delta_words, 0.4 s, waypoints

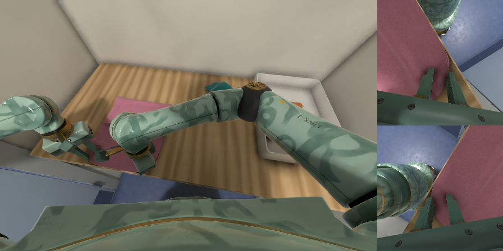R -160 468 115, -16 98 -12, -58 0 81, 26. L -352 468 156, 12 98 -18, -82 0 -58, 26. Base. Camera 485, 0 86 50, 100 0 0

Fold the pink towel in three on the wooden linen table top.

R left 2 down 2 away 4 tipaway 0 close 8 L right 3 down 2 away 3 close 9 B500500500
